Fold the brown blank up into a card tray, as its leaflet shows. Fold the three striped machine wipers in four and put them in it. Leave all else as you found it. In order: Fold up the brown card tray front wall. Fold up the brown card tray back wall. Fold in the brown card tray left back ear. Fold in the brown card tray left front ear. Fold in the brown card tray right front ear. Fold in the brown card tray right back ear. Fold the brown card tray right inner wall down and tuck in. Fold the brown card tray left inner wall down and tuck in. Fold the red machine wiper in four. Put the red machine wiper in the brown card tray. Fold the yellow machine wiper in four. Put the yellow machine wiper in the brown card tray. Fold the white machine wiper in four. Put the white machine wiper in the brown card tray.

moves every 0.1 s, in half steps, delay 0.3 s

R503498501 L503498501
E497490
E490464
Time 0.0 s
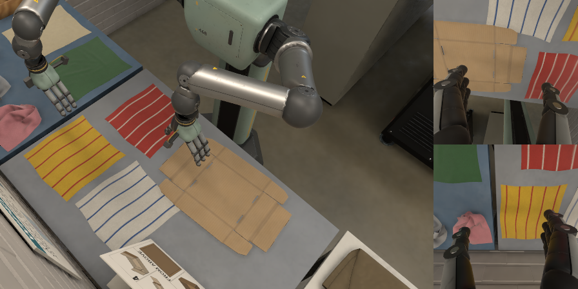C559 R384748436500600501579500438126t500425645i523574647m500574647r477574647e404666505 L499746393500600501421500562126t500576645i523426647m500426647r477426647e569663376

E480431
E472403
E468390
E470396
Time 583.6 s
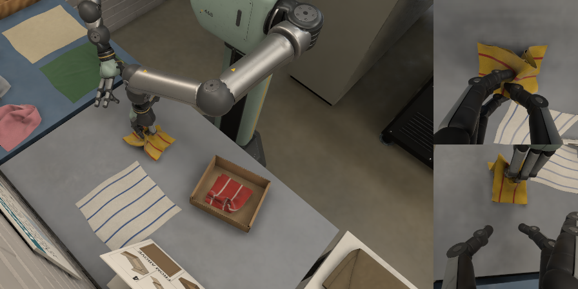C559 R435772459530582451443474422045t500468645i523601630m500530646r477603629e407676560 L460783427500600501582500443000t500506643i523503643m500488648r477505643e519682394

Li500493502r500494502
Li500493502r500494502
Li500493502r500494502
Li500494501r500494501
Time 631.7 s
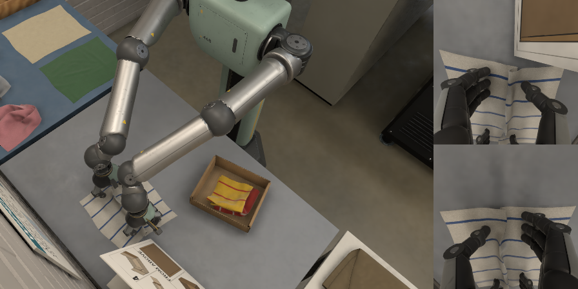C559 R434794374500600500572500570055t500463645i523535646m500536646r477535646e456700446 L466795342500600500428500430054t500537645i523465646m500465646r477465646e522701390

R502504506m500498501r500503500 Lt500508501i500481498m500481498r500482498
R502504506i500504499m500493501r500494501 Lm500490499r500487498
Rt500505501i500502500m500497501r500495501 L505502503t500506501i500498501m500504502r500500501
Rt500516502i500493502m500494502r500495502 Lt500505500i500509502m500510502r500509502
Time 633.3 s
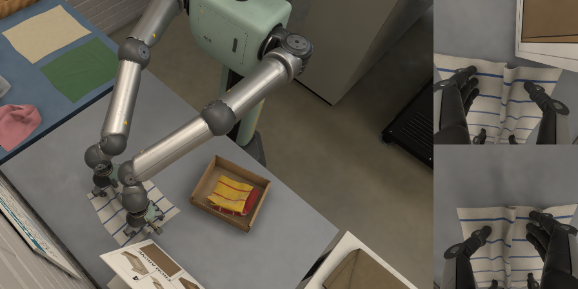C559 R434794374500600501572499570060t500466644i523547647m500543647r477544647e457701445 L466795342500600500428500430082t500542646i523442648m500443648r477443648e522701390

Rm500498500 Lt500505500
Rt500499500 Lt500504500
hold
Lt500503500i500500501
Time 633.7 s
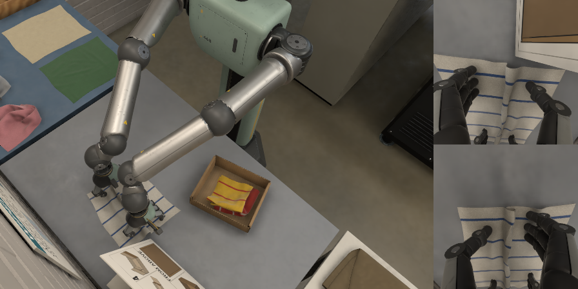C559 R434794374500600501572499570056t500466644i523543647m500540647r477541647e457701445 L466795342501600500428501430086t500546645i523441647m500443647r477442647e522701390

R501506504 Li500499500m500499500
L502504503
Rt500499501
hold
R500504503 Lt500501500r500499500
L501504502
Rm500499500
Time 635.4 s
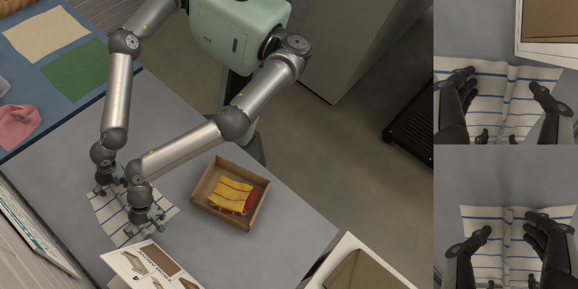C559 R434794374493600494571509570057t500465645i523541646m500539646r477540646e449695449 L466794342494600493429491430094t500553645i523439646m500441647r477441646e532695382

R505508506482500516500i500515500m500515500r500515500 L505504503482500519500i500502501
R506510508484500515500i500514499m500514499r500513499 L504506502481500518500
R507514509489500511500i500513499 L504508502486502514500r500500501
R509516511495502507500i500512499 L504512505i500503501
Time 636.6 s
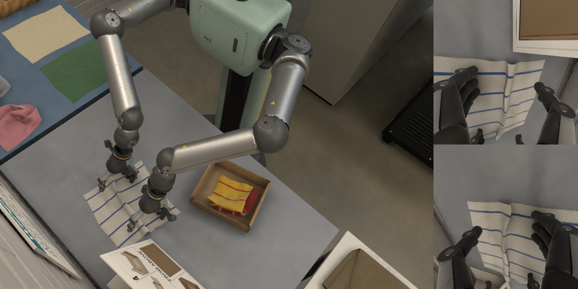C559 R437790378473593476570536562090t500447645i523552647m500555646r477555646e437686457 L468790345473593475431463437101t500562645i523444647m500443647r477444648e555690372

R511516527500506503500 L506512518498506501500i500494499m500494499r500493499
R509516528498506501500m500504500r500501500 L506512521498506501500i500494499
R506516531m500504500r500500501 L505512522498506501500i500494499m500494499r500494499
R505514529498504504500 L503512523r500494499
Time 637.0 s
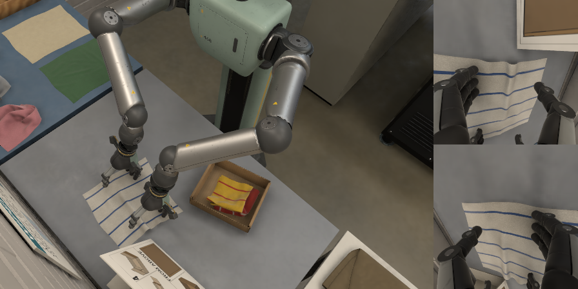C559 R440790382472593477572536560089t500447645i523553647m500554646r477555646e436685458 L470790348472593477429463440102t500561645i523444648m500442647r477442647e557689371

R502514529i500508499m500503500 L501512524i500495499m500495499
R501514530r500501500 L503512526
R498514530r500501500 L503512526
R497514528m500503500 L501512527
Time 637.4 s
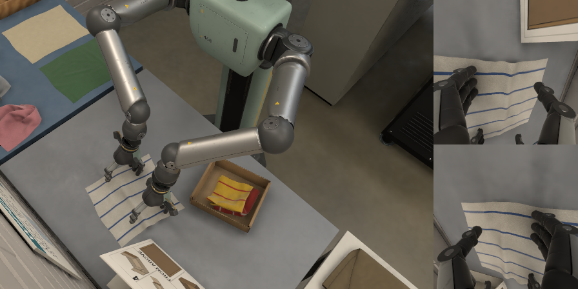C559 R442790387471593478574536557089t500447645i523553647m500554647r477553647e435685460 L470790352471593477427463443103t500561645i523441647m500440647r477440647e558689371

R497512528500498503500 L500512526
R497512528m500503500 L499512528m500498499r500496499
R495512527i500506500m500502500r500501499 L501512527
R495512527 L500510526497498502500i500498500m500498500r500497499
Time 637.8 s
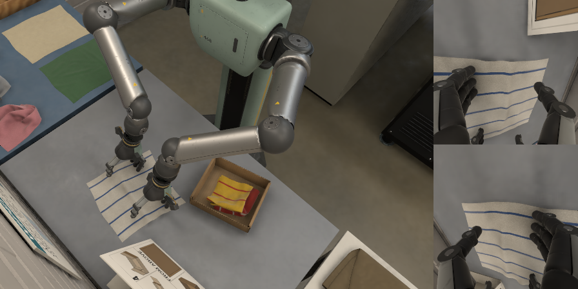C559 R442790392471593478574536556089t500447645i523554646m500553647r477552647e432684462 L470789356471593478426463443105t500561645i523439646m500439646r477440646e558689371

R494512525500496503500i500505500 L500510523i500498500m500499500
R493510523 L500510523500496503500r500497500
R493510521497496502500m500502500r500499500 L500510523500496503500i500499500m500499500
R495508519497496502500i500505500 L500510520498496501500m500499500r500498500
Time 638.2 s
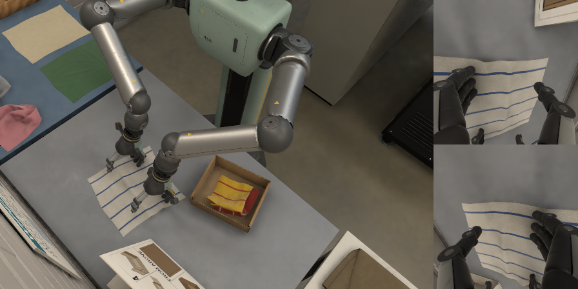C559 R442790396471593478574536557088t500447645i523554646m500553647r477553646e429683464 L470790361471593477427463443105t500561645i523439646m500438646r477439646e557688371

R494510518 L502510519498496501500m500500501
R494508515500496503500i500504501 L502510519500496503500r500498500
R494508515500496503500 L501510517r500498500
R496508514498496501500m500501500 L501510514497496502500m500499500
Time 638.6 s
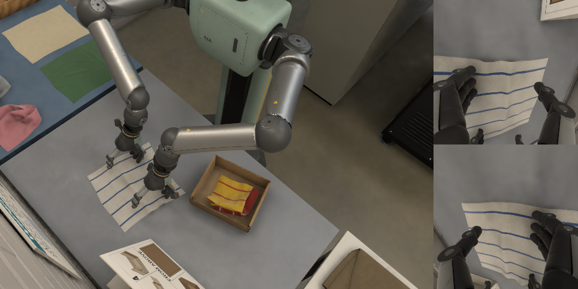C559 R441790400472593477572536559088t500447645i523553646m500553647r477553646e427682467 L470790365472593477428463441105t500561645i523440647m500439646r477439646e556688372

R496508511 L500510513r500499500
hold
Ri500505500 L501510504m500497499
hold
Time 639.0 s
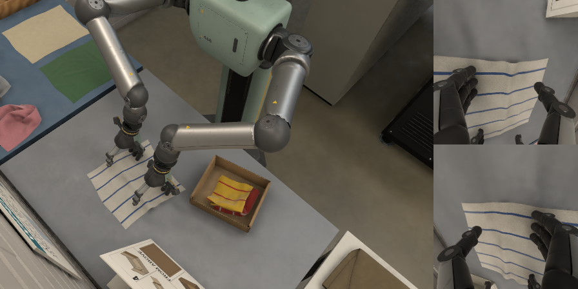C559 R440790402472593477571536561089t500447645i523552647m500553647r477552646e425682469 L470789368472593476430463439102t500561645i523440647m500442647r477440646e555689372

hold
R495502504500500500500t500502500i500499500m500497500r500496500 L501504502502500499500t500496500i500503500m500502500r500504500
R497496502500502497500t500506500i500494500m500493500r500492501 L500498503503502498500t500493500i500507500m500507500r500508500
R497490500502502496500t500509500i500490500m500490500r500494501 L498490501505504496500t500490500i500510500m500510500r500511500
R500484500503502495500t500509500i500490500m500495500r500495500 L500484500505504496500t500490500i500512500m500512500r500512500
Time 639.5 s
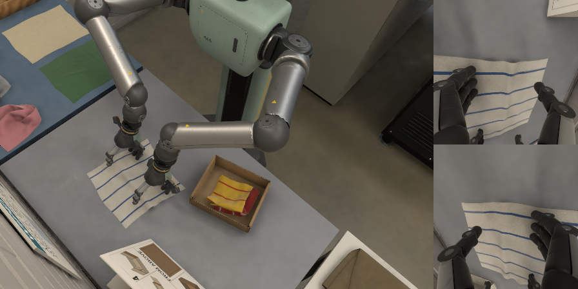C559 R440790402473593477571536561089t500447645i523552647m500553647r477552646e425682469 L470789368472593476430463439103t500561645i523440647m500441647r477440646e555689372

R500488500507502492500i500496500m500495500r500495500 L500488500505504493500t500492500i500512500m500512500r500512500
R498494501507502489500t500499500i500497500m500496500 L499496498507502489500t500494500i500505500m500505500r500506500
R497500500507502489500t500499500 L495500497509500488500t500494500i500505500m500505500r500505500
R497502500507500489500t500501500r500498500 L492502499510500490500t500493500i500503500m500503500
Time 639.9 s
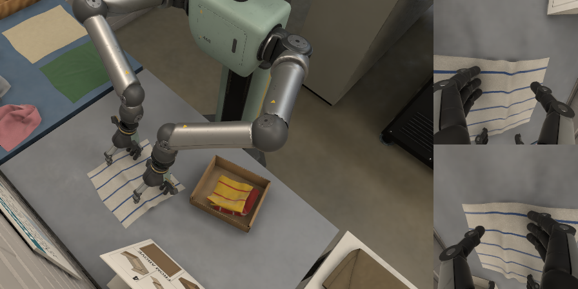C559 R439788402475595480573532561074t500454645i523544647m500545647r477546647e424681470 L470788368475595480427468439086t500553645i523450647m500450647r477450646e554687372

R497502500510500490500t500503500 L494502499510500490500t500502500r500503500
R497502500510500490500i500498500m500498500r500498500 L494504499509500488500t500496500i500506500m500506500r500505500
R500504500509500488500t500500499i500499500m500499500r500499500 L494506499509500488500t500500499i500501500m500501500r500501500
R500506500509500488500t500502500m500499500r500499500 L494506499509500488500t500496500
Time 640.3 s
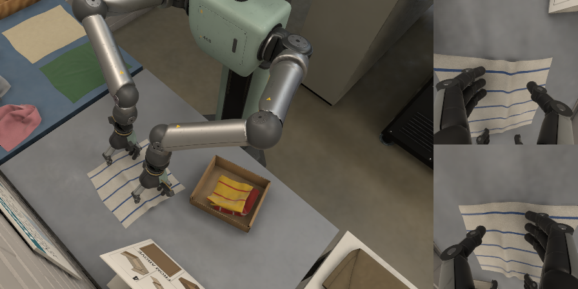C559 R439788402483597485575523562070t500454645i523542647m500542647r477542647e424682471 L469788367482597486424477439072t500547645i523457647m500457647r477458646e550687374

R500506500507500489500t500501500 L494506499507500489500t500494500i500502500m500502500r500501500
R500506500508500491500t500501500 L496508501508500491500t500498500i500499500m500499500r500499500
R498508501508500491500 L498512501508500491500t500499500
R501512502507500492500 L501514502505500491500
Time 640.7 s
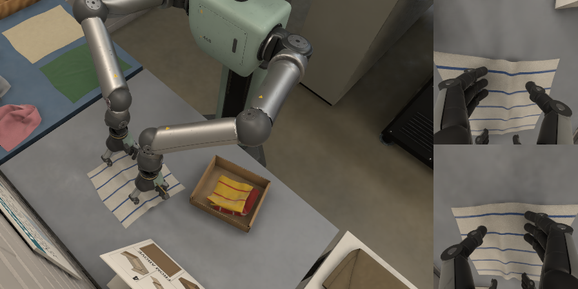C559 R439789402491599492577512563067t500456645i523541647m500541647r477541647e424683470 L468790367491599493423488438068t500545645i523460647m500460647r477460646e543688377

R500516503505500493500 L501514502505500493500
R498516501503500495500 L500514503505500493500
R500510500502500496500 L501510502
hold
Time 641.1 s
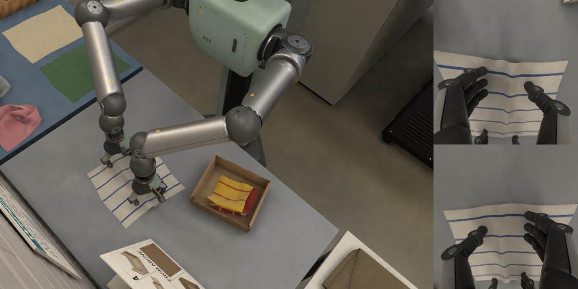C559 R438791402498600498578503563066t500457645i523541647m500541647r477541647e425686468 L467792367498600498422497437066t500543645i523460647m500459647r477460646e537691380

hold
hold
hold
hold
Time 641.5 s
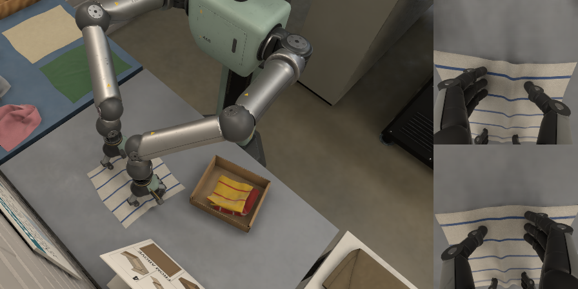C559 R438794402501600500577499563066t500457645i523541647m500541647r477541647e426688467 L467795367501600501422501437066t500543645i523459647m500459647r477460646e534692381

hold
hold
R502498499 L502498499
R500498497 L500500497
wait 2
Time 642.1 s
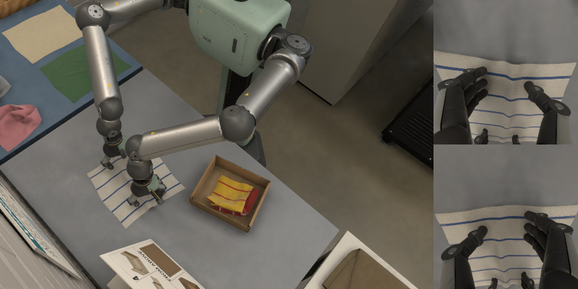C559 R438794401501600500577500563066t500457645i523541647m500541647r477541647e426688467 L467795367501600501422501437066t500543645i523459647m500459647r477460646e534692381

hold
hold
R501502502 L501500502
R501506502 L501504502
R501508502 L502506503
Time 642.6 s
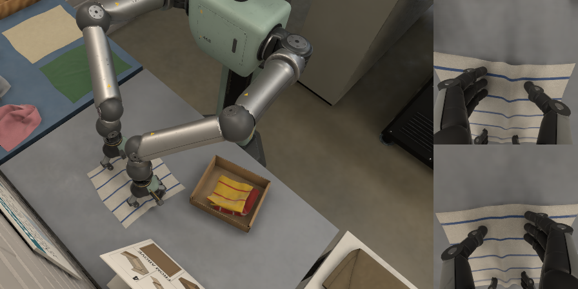C559 R438794401501600500577499563066t500457645i523541647m500541647r477541647e426688467 L467795366501600501422501437066t500543645i523459647m500459647r477460646e533693382

R501508502 L502508503
hold
Lr500499500
Ri500501500m500501500r500501500 L501506502
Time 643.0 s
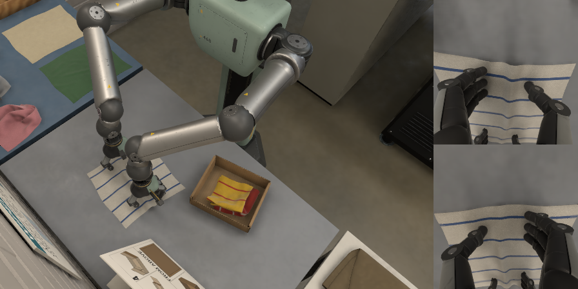C559 R438795401501600500577499563066t500457645i523541646m500541647r477541647e426688466 L467795366501600500422501437066t500543645i523459646m500459646r477460646e533693382

Lr500498501
R501506502
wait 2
Rt500502500i500498501m500498500r500498500 Lt500498500i500502500m500502500r500502500
R501506502502500499500t500506500i500494500m500494500r500494500 L502506503502500499500t500494500i500506500m500506500r500506500
Rt500509500i500491500m500491500r500491500 L502506503503500498500t500491500i500509500m500509500r500509500
R501506502502500499500t500512500i500488500m500489500r500489500 Lt500488500i500511500m500511500r500511500
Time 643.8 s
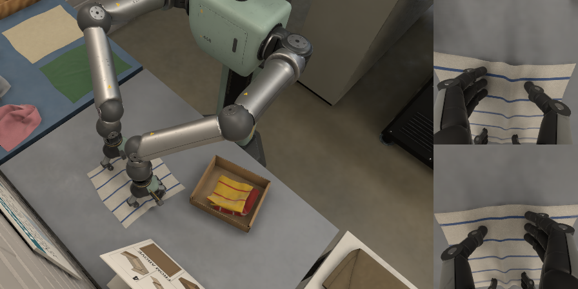C559 R438795401501600500577499563066t500458645i523541646m500541646r477541647e426689466 L467795366501600501422501437066t500543645i523459646m500459646r477459646e533693382

Rt500512500i500488500m500488500r500488500 Lt500488500i500512500m500512500r500512500
Rt500512500i500488500m500488500r500488500 Lt500488500i500512500m500512500r500512500
Rt500512500i500495500m500495500r500495500 L504506502t500488500i500505500m500505500r500505500
Rt500505500i500496500m500495500r500495500 Lt500493500i500505500m500505500r500505500
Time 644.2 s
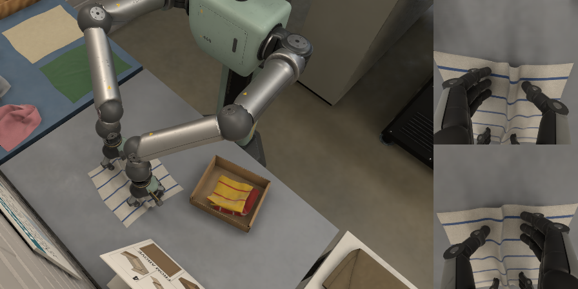C559 R438795400501600501578499563050t500464645i523532646m500532647r477532647e427689466 L466795366501600502422502437051t500536645i523468646m500468647r477468647e532693382

Rt500505500i500497500m500497500r500497500 Lt500495500i500503500
Ri500499500m500498500 L505506503t500499500i500500501m500501500r500501500
Rt500509498i500496499m500496499r500495499 Lt500493498i500503499m500503499r500503499
Rt500515495i500493498m500493498r500492497 Lt500487496i500506498m500506498r500506498
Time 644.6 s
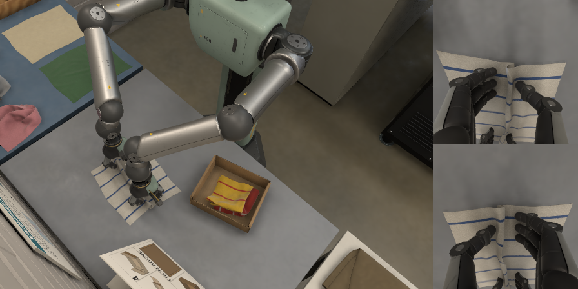C559 R438794400501600500578499563033t500473645i523524646m500523647r477523647e427689466 L466795366501600501422502437032t500526645i523476646m500477647r477477647e532693382

R502506506t500516495i500492498m500492498r500492497 Lt500484495i500508498m500508498r500508498
Ri500493499m500493498r500493498 Lr500507498
R501504504t500504499i500497500m500496500r500497500 Lt500493498i500505499m500505499r500505499
R500506503t500499502i500499501m500499501r500499501 L501502502t500499501i500502500m500502500r500502500
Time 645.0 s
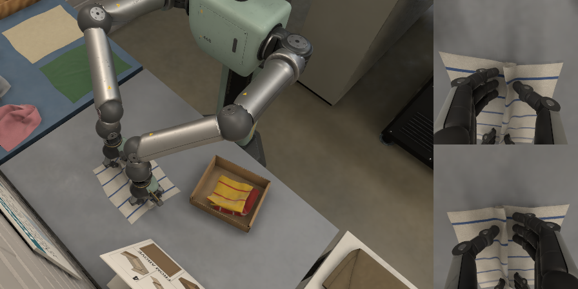C559 R438795401501600501578499563018t500482642i523519645m500518645r477517645e427689466 L466795366501600502422502437021t500519642i523481645m500481645r477481645e532693382

Rt500496503 L501504502t500503502i500500501m500500501r500500501
Rt500496503i500501502r500501502 L501504502t500504503
Rt500496502m500501501r500501501 L501506502t500505503i500498502r500499502
Lr500498502
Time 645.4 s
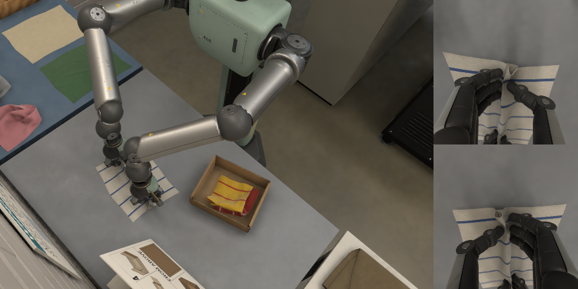C559 R438795401502600501578498563008t500488641i523514644m500514645r477513645e427689466 L467796367502600502422503437007t500511641i523486644m500486644r477487644e532694383

Rm500501501 Lt500505502m500498501
R500508503t500497501i500502501 Lm500499501
hold
Rr500502501 Lt500504502m500499501
R500506503t500497501i500503501m500502501 L501506502t500505502i500498501m500498501
R500496503t500491502i500508502m500508502r500508502 L501496502t500510503i500492502m500492502r500492502
R500486503t500482502i500518502m500518502r500519502 L501486502t500519503i500482502m500483502r500482502
R500480503498500501500t500478501i500522501m500522501r500522501 L501480502498500501500t500523502i500478501m500478501r500478501
